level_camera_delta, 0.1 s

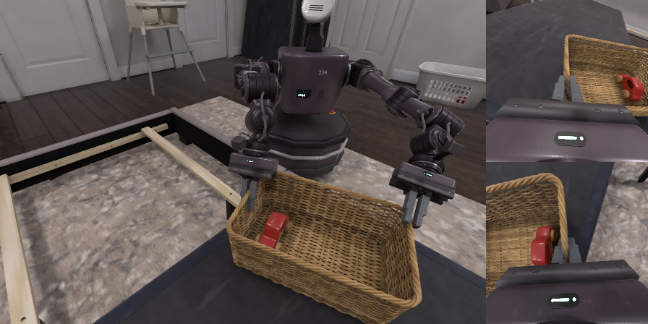R 13 429 422, -15 83 -53, -90 11 42, 8. L 362 396 345, -48 44 -76, -87 -12 48, 9. Camera 829, 0 58 81, 100 -1 0

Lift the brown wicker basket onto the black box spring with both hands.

R500498499499500499540 L499501502499503500540
